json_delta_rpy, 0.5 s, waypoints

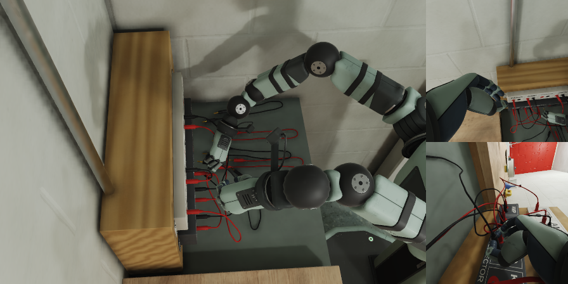R 626 -243 145, 57 9 -82, 9 98 18, 2, tips 15 28 90, 16 48 92, 5 38 53, -8 36 47. L 586 25 587, 4 -61 -79, -92 -33 20, 9, tips 13 -29 105, 18 -50 105, 3 -50 105, -10 -51 102. Base. Camera 639 380 1363, -2 -50 -87, -100 6 -1

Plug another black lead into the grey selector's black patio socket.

{"right": {"position": {"x": 1.9, "y": -1.0, "z": -4.0}, "rotation": {"roll": 0.1, "pitch": -0.2, "yaw": 0.9}, "grip": 0.00, "thumb": {"thumb_x": 0.0, "thumb_y": 6.1, "thumb_z": -2.0}, "index": {"index_x": 0.5, "index_y": -6.0, "index_z": -3.0}, "middle": {"middle_x": 0.0, "middle_y": 0.0, "middle_z": -0.1}, "ring": {"ring_x": 0.0, "ring_y": -0.2, "ring_z": 0.3}}, "left": {"position": {"x": -1.3, "y": 0.7, "z": 0.7}, "rotation": {"roll": -0.1, "pitch": 0.0, "yaw": 0.0}, "thumb": {"thumb_x": 0.0, "thumb_y": 0.3, "thumb_z": 0.1}, "index": {"index_x": -0.1, "index_y": -0.7, "index_z": 0.4}, "middle": {"middle_x": 0.0, "middle_y": -0.2, "middle_z": 0.1}, "ring": {"ring_x": 0.0, "ring_y": -0.5, "ring_z": 0.0}}, "base": {"forward": 0.2, "left": 0.0, "turn_left": 0.0}}
